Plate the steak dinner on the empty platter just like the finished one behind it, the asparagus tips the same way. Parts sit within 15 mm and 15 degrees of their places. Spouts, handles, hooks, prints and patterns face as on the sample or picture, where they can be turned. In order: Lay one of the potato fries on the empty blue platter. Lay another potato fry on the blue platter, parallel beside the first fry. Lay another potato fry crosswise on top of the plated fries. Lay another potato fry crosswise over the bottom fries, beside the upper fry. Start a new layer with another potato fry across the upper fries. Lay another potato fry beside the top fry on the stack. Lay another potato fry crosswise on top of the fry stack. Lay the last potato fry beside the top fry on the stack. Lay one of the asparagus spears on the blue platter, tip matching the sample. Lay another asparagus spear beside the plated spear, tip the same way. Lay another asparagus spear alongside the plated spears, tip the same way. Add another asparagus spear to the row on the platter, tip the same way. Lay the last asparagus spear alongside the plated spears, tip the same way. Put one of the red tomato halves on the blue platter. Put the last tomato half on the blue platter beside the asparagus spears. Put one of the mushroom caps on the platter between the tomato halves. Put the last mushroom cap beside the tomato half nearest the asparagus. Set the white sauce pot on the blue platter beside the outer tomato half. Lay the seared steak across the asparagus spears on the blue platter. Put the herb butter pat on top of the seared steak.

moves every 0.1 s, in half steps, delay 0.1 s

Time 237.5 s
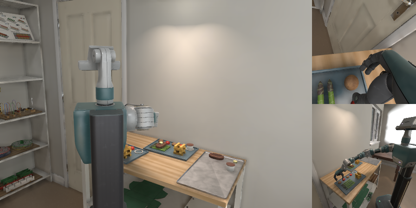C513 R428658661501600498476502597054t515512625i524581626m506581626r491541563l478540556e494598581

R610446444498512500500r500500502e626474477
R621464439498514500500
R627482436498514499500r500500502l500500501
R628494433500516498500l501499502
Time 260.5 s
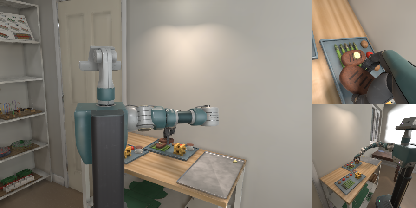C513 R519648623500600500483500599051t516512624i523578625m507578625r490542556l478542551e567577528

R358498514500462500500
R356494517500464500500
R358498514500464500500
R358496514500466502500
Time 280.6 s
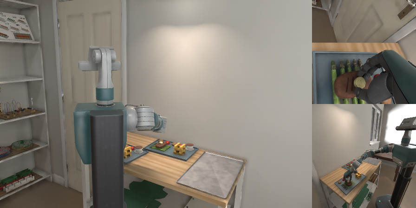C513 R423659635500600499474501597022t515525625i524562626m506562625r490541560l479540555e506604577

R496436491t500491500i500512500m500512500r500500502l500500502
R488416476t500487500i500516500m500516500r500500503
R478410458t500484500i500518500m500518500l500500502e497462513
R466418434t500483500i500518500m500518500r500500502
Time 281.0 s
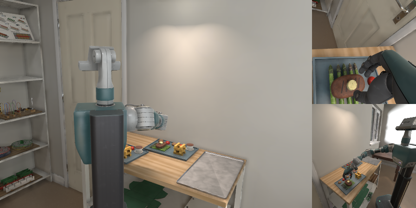C513 R422648634500600500474500597042t515517625i524574626m506574625r490541562l478540557e507600578

R456438416t500482500i500518500m500518500r500500502l500500501
R449466403t500482498i500518499m500518500l500500501
R449484405t500487498m500516500r500500502
R456496418i500508499r500499501
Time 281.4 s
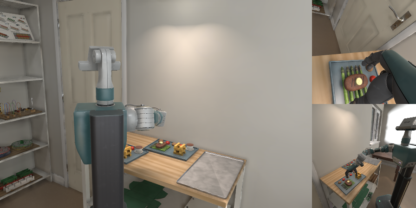C513 R416635621500600500475500597081t515498625i524594626m506593626r490541564l478540558e503596581

R467498438i500504499l501499501
R483500463
hold
hold
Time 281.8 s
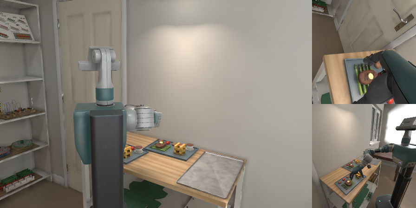C513 R408634606500600500475500597096t515488623i524605625m506606626r490540566l479539559e497597581

hold
R498500499
hold
hold
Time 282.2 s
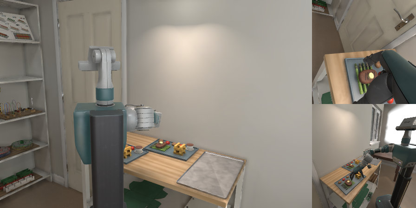C513 R408634606500600500475500597096t515488623i524605625m506606626r490540566l479539560e497597581

R497500497
hold
hold
hold
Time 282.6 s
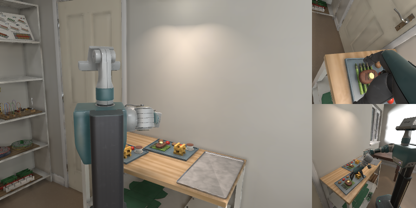C513 R407634606500600500475500597096t515488623i524605625m506606626r490540566l479539560e497598581

hold
hold
hold
hold
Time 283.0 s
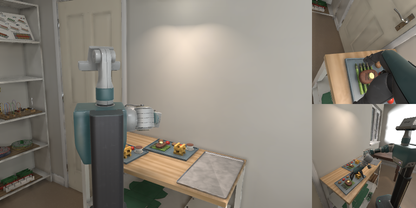C513 R407634606500600500475500597096t515488623i524605625m506606626r490540566l479539560e497598581

done
